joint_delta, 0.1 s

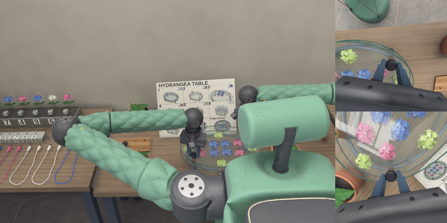R joints 91 36 -93 117 -92 87 121, 657 -38 137, 0 0 -100, 65 76 0, 29. L joints 100 60 -106 139 88 -82 -121, 510 218 136, 0 0 -100, 34 94 0, 28. Torso joints 587. Camera -555 257 1168, 80 5 -59, 1 -100 -7

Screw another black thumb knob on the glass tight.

R495500504499498504777472 L500500499500498502220472 T502
